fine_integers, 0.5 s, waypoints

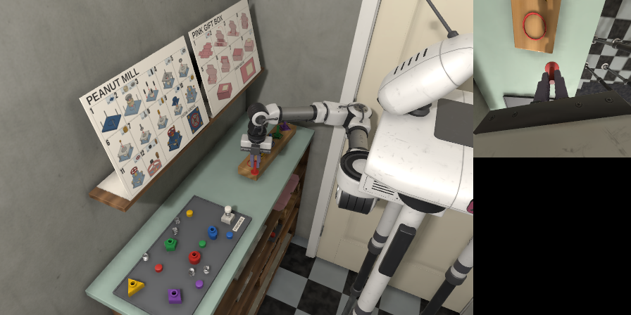R 624 -155 117, 0 1 -100, -95 -30 0, 11. Base. Camera 233 817 1015, 34 -69 -64, -90 -44 1
62371,-15478,11698,-25314,18531,125,1072,0,0,0

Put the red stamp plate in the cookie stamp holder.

66287,-22953,10386,-25333,18562,46,0,1,-12,-1
